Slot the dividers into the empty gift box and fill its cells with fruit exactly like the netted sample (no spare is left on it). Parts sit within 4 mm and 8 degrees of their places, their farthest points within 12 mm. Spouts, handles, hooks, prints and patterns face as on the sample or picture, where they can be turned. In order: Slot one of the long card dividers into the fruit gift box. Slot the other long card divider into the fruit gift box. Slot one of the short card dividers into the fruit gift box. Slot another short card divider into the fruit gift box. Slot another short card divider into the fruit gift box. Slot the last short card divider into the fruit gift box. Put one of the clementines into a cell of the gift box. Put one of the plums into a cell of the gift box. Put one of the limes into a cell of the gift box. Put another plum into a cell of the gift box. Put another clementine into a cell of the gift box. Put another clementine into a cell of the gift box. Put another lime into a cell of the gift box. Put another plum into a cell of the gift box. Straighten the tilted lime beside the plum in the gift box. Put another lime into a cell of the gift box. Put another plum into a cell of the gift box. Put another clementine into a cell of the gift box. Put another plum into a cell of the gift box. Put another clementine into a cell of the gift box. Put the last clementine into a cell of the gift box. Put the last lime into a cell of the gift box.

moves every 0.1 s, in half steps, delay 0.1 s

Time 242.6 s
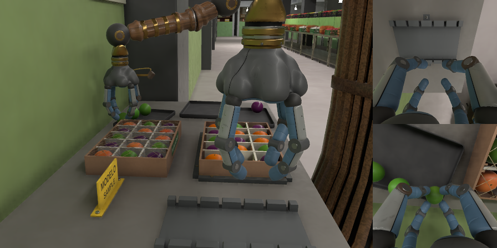C516 R440579560500600500430501429037t500471679i528500679m500528679r470500679e536479590 L527551379500600500577500564055t500537679i537500679m500463678r463500679e619430378

Rt500503498i494500497m500495497r505500497
Rt500506496i490500495m500490495r509500495
Rt500508496i488500494m500488494r511500494
hold
R504496503i489500495m499490495r510499496
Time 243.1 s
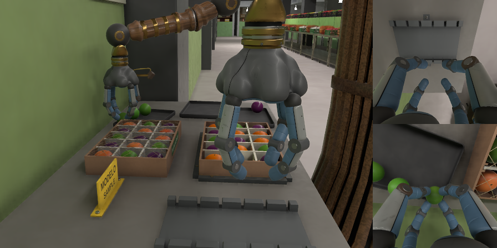C516 R440579560500600500430501429034t500473678i526500678m501526678r472501678e536479590 L527551379500600500577500564055t500537679i537500679m500463678r463500679e619430378

R504490503
R504480503
R502466502
R504458503
R504470503
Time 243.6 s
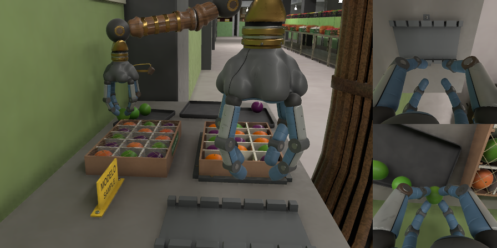C516 R440574560500600500430500429034t500473678i526500678m500526678r472500678e538480591 L527551379500600500577500564055t500537679i537500679m500463678r463500679e619430378

R502488502
hold
hold
R502482502
R506464499
